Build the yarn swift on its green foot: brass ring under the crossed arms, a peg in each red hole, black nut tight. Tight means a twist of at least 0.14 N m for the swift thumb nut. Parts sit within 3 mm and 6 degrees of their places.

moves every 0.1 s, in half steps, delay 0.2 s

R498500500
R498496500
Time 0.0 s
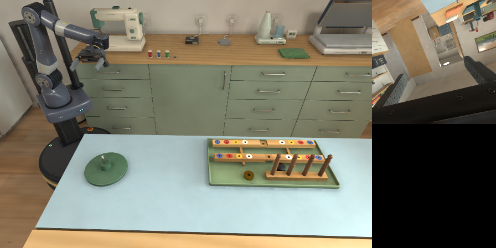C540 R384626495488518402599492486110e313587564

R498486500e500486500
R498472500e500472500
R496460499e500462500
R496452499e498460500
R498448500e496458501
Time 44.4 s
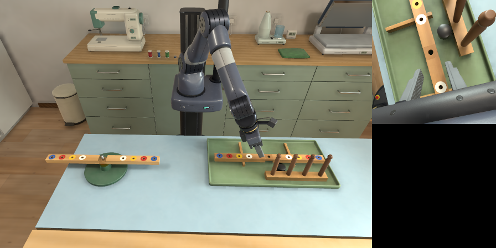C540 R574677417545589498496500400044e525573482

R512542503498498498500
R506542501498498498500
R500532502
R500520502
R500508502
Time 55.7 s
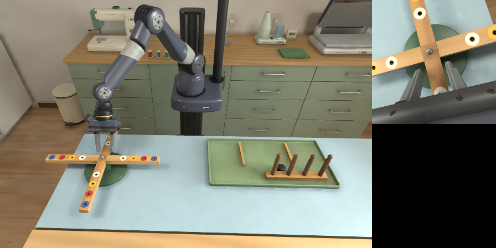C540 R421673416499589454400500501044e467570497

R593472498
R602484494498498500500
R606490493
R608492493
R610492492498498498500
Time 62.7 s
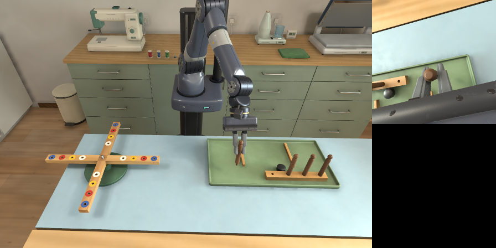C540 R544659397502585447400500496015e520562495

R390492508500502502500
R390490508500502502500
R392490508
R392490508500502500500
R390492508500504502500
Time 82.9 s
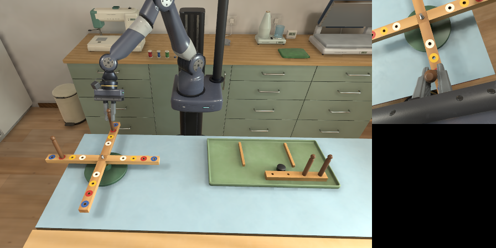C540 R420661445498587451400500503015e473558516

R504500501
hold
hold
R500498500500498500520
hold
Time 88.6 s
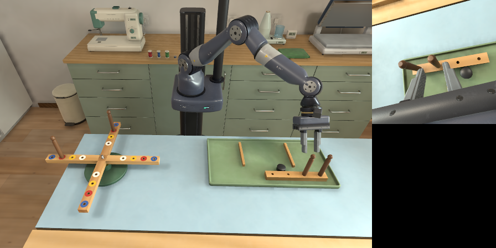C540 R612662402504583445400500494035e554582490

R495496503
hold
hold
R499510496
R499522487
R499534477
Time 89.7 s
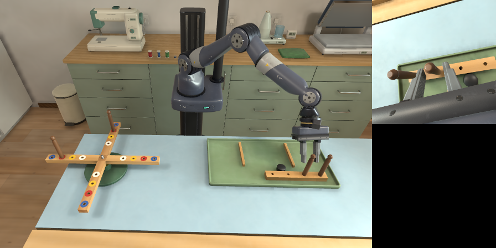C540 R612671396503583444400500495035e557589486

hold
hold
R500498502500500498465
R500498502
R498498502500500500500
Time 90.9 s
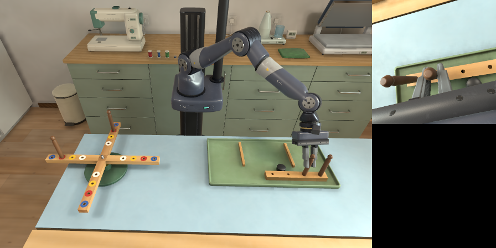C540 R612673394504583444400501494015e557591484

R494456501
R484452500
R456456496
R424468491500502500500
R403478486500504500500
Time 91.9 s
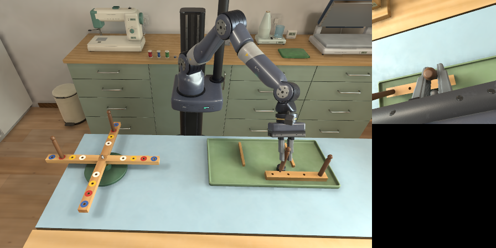C540 R583660390501583444400501499015e541576487

R390492486500510500500
R390492486500510500500
R390492486500510500500
R390494488500510500500
R390492488500510502500
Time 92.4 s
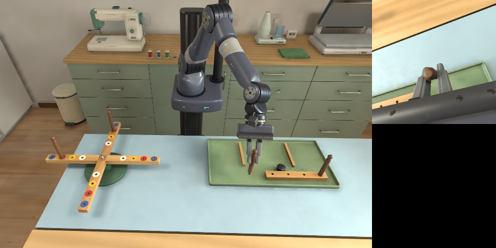C540 R553658385496583444400501509015e528570487

R390492486500510502500
R390492486500510500500
R388492487500510500500
R390492488500510500500
R390492486500510500500
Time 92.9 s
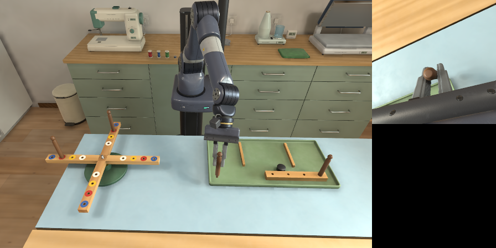C540 R521657381490583445402501518015e514567486

R392492486500510502500
R392492488500510502500
R390492488500510500500
R392492488500510500500
R392494488500510502500
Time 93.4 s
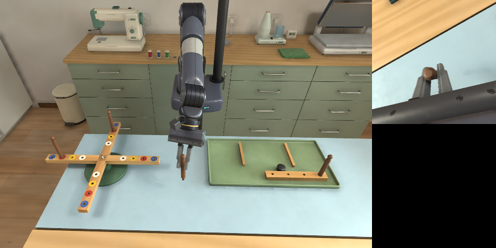C540 R494655377486583446404500527015e505568484

R390492488500510502500
R394492487500510500500
R392492486498510500500
R390492488498510500500
R392492488500510500500
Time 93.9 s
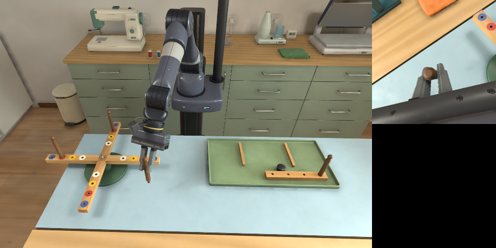C540 R462654372480583448407501536015e490574480

R392492488500508502500
R392494488500508502500
R392494488500508500500
R398496487500506500500
R416502491
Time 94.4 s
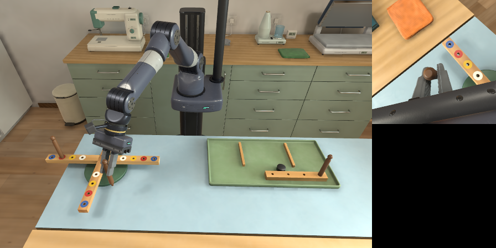C540 R432652368477583450410501543015e477585474

R436510494498502502500
R464512498
R486510499
R496502501
R500500502
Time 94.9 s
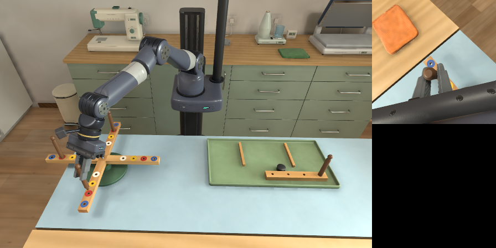C540 R417655366476583450411501545015e469594471

hold
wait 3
R502498502
R503498503
hold
hold
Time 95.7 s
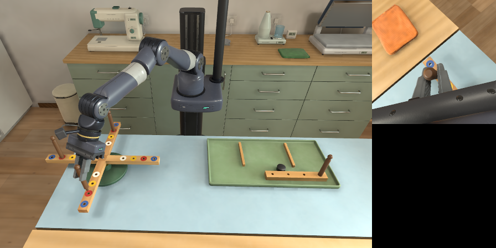C540 R417655366475583450411501545015e469595471

hold
R500500500
R501504496
R501508496
R500508498
R500508502
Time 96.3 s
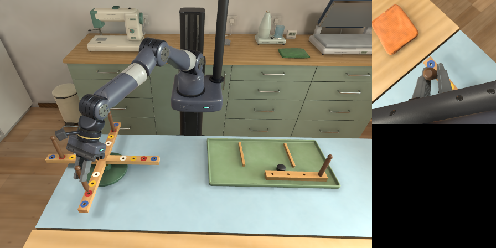C540 R418656365475583450411501545015e469595470

R500508502
R500508502
R502510502
R502510502
R502510502
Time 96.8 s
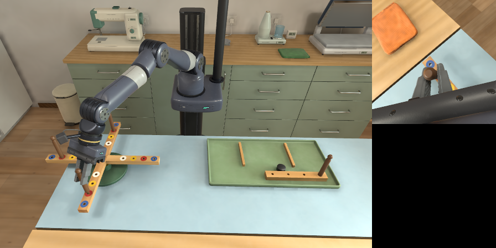C540 R417659365475583450411501545015e468597470

R500510502
R500510502
R500508502
R502504502
R502500502
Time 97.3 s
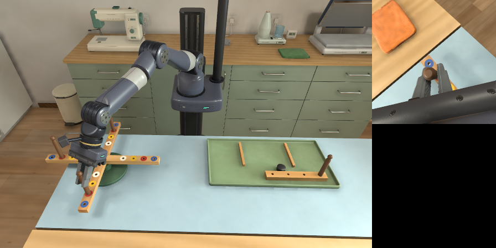C540 R417662365475583450411501545015e468597469

hold
hold
R500498502500500500520
hold
hold
R502498502
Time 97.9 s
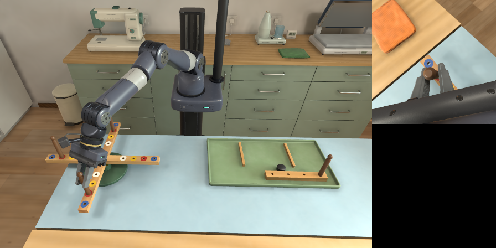C540 R417663365475583450411501545027e468598469

hold
hold
R503488507
R509474516
R518454529
R532434542500498500500
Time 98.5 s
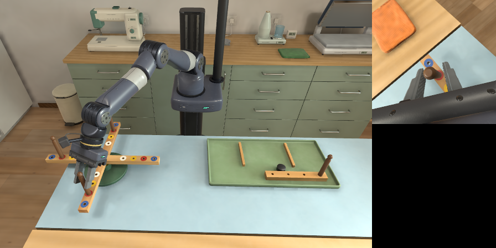C540 R418662365475583450411501545035e468597470

R551430546
R572444545500496500500
R588464536502494500500
R600476529502492498500
R606490522502490498500
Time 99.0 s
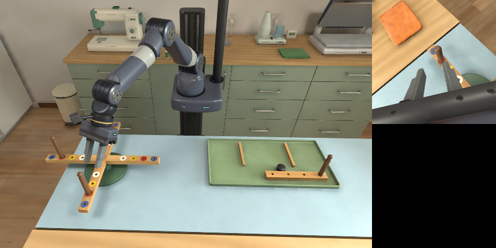C540 R429647375476583449410501543035e476578480

R613500519502488498500
R613504517500486498500
R613506515500486498500
R611506515502488500500
R613506515502488500500
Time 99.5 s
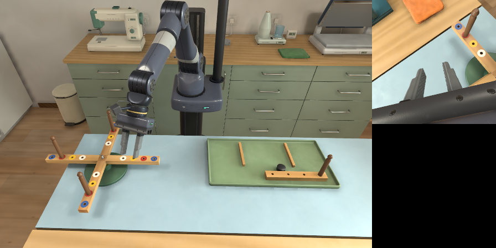C540 R458645381482583448406501534035e490566489

R611506517500488498500
R613506517500488498500
R615506516502486498500
R611506515502486498500
R611506515500488498500
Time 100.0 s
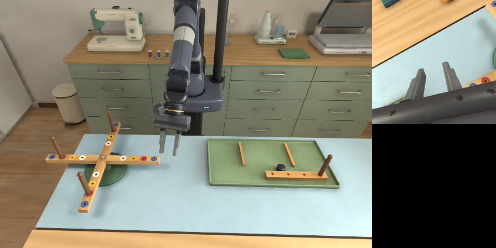C540 R489647386488584447403500523035e501562493

R609506516500488498500
R613506517502486498500
R611506517502486500500
R609506516500488500500
R613506517500488498500
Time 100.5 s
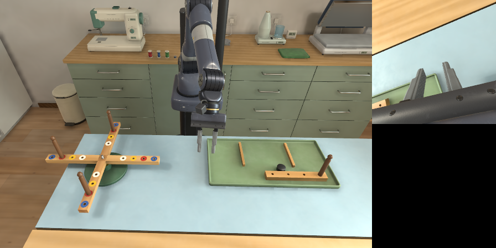C540 R523649390495585447400500510035e514561495

R613506515502488498500
R610506514502488498500
R611508517500486498500
R611506517500486500500
R609506516502488500500
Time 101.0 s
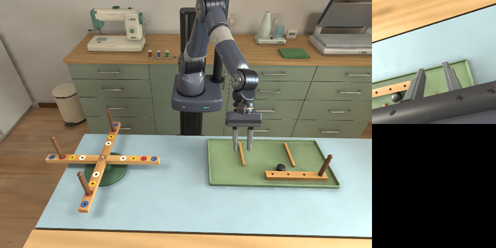C540 R551651394500585448400500500035e523563495

R611504517502488498500
R609506516500488498500
R611506517500486500500
R611506517500486500500
R607504516500488498500
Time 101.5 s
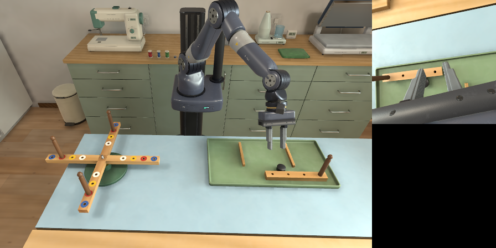C540 R581653398506586449401500488035e536568493

R607506516500490498500
R609508516500492500500
R600514510500494500500
R584522502500496498500
R558524497
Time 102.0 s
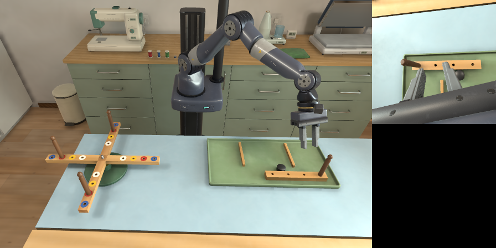C540 R612656402511586451402500478035e551579490

R528520492
R510512494
R500504498
hold
hold
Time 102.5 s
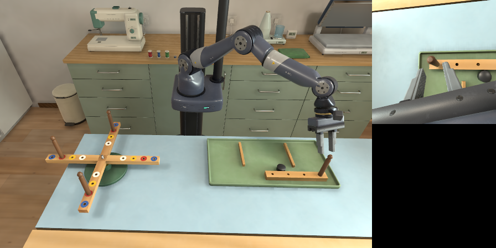C540 R626661401512587452403500476035e560591487

hold
hold
R496498501
hold
R496498501
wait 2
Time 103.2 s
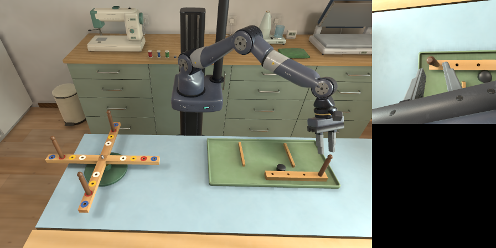C540 R626662401512586451403500476035e560590487

R501508496
R502520490
R504534482
R505540479
R504536480
R503526486
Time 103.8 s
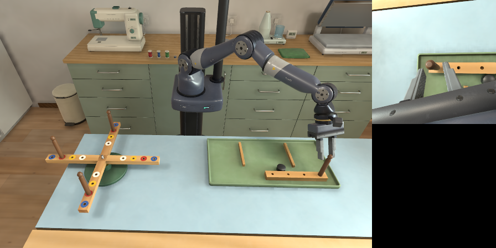C540 R627667398512587451403500476035e561594485

R502516492
R499510496
hold
hold
R500498502500500500465
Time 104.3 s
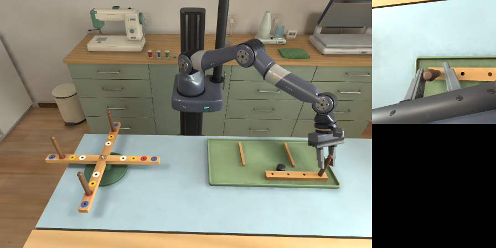C540 R628673394512587451403500476035e563602482

hold
hold
hold
hold
hold
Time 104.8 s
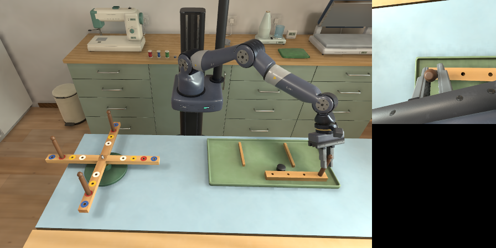C540 R628673394512587451403500476015e563602481

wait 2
R498484502
R496468501
R491454502
R481450504
R448456505
R415466505
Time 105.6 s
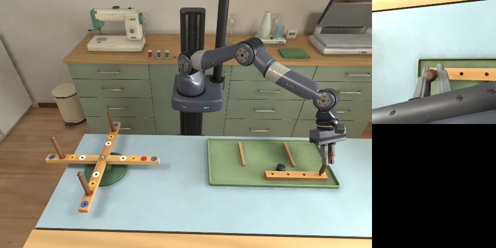C540 R627668394512587451403500476015e562600482

R396476507
R389486510
R385490509
R385490509500502502500
R387492510
